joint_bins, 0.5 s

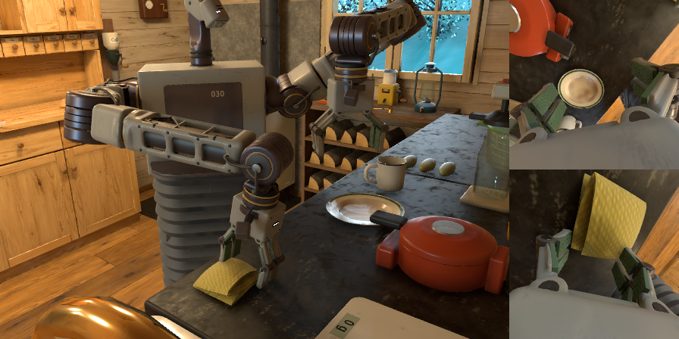R joints 97 1 -101 62 105 -96 105, 582 68 928, -16 -15 -98, -68 -70 22, 80. L joints -17 126 33 116 126 -85 40, 458 295 1106, 0 0 -100, 0 -100 0, 112. Torso joints 278. Camera 1309 7 1383, -94 10 -34, 12 99 -3

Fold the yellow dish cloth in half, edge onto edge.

144 136 135 139 136 123 131 182 128 128 128 128 128 128 128 255 128
